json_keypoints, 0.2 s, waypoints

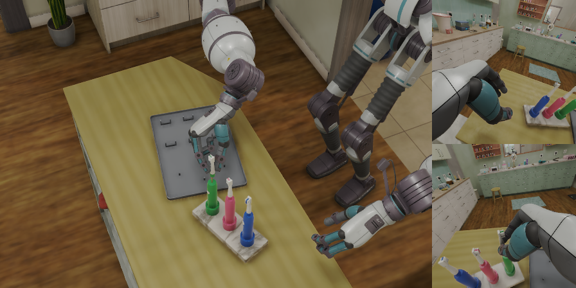R 919 251 230, 28 57 -77, 90 -44 1, 0, tips 21 45 153, 24 72 155, 8 55 79. L 810 582 228, 26 -62 -74, -92 -38 0, 39, tips 22 -28 153, 29 -87 155, 6 -88 155. Camera 1483 1081 1537, -36 -52 -77, -81 58 -1
{"right": {"points": [885.5, 182.7, 322.9, 910.3, 255.7, 230.4, 928.3, 247.0, 230.6], "thumb": [21.1, 44.8, 152.9], "index": [24.1, 71.7, 154.9], "middle": [8.5, 54.9, 78.9]}, "left": {"points": [778.6, 655.9, 317.2, 782.3, 570.4, 228.0, 836.7, 593.0, 228.1], "thumb": [21.7, -28.3, 153.0], "index": [29.3, -87.4, 154.5], "middle": [6.2, -87.8, 154.9]}}

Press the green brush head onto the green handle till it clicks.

{"right": {"points": [885.4, 183.3, 322.2, 910.2, 256.4, 229.8, 928.4, 247.6, 229.9], "thumb": [22.6, 55.1, 149.6], "index": [25.7, 61.3, 151.6], "middle": [8.4, 54.4, 79.4]}, "left": {"points": [778.8, 655.3, 317.3, 782.3, 569.7, 228.2, 837.1, 592.4, 228.3], "thumb": [21.9, -27.8, 152.9], "middle": [6.2, -87.0, 154.9]}}
